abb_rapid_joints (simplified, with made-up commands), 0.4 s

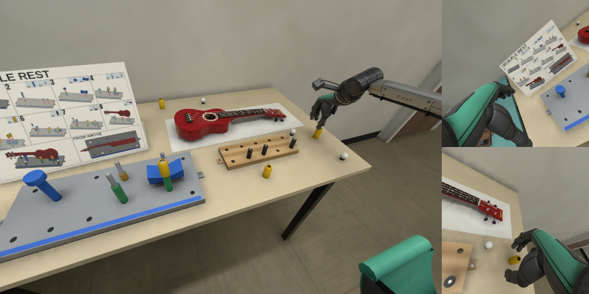R joints 110 82 -110 81 -107 51 -145, 538 -577 97, -2 1 -100, 88 -47 -2, 46, tips 15 16 124, 24 77 126, 6 77 125, -10 40 66, -22 39 59. L joints 4 90 36 109 89 -86 19, 448 419 325, 0 -1 -100, -100 0 0, 96, tips 15 12 123, 21 -106 124, 4 -106 125, -13 -107 122, -28 -104 102. Torso joints 236. Base. Head -20 36. Camera 140 -30 471, 68 -28 -68, -34 -94 5
T_ROB_R: MoveAbsJ [110.2,82.0,-110.4,81.2,-106.8,51.1,-145.1], v10, fine, tool0;
T_ROB_R: g_MoveTo 46.1;
T_ROB_R: Set_thumb [14.6,16.3,124.5];
T_ROB_R: Set_index [23.8,77.1,125.5];
T_ROB_R: Set_middle [6.5,77.5,125.0];
T_ROB_R: Set_ring [-9.8,40.0,65.9];
T_ROB_R: Set_little [-21.7,39.1,59.1];
T_ROB_L: MoveAbsJ [4.3,90.2,35.8,108.7,89.0,-85.6,19.0], v10, fine, tool0;
T_ROB_L: g_MoveTo 96.0;
T_ROB_L: Set_thumb [15.0,12.0,123.1];
T_ROB_L: Set_index [21.1,-105.7,124.2];
T_ROB_L: Set_middle [4.0,-106.2,125.3];
T_ROB_L: Set_ring [-12.5,-106.9,121.5];
T_ROB_L: Set_little [-28.1,-104.4,102.2];
Set_torso [236.2];
Set_base [0.0,0.0,0.0];
Set_head [-19.9,35.9];

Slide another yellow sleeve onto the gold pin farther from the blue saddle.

T_ROB_R: MoveAbsJ [105.8,78.0,-111.8,69.2,-100.4,44.6,-151.6], v150, fine, tool0;
T_ROB_R: g_MoveTo 46.2;
T_ROB_R: Set_index [23.8,77.8,125.4];
T_ROB_R: Set_middle [6.4,76.8,124.9];
T_ROB_R: Set_ring [-9.8,40.0,65.8];
T_ROB_R: Set_little [-21.5,39.1,59.1];
T_ROB_L: MoveAbsJ [4.3,90.1,35.8,108.7,89.0,-85.6,19.0], v10, fine, tool0;
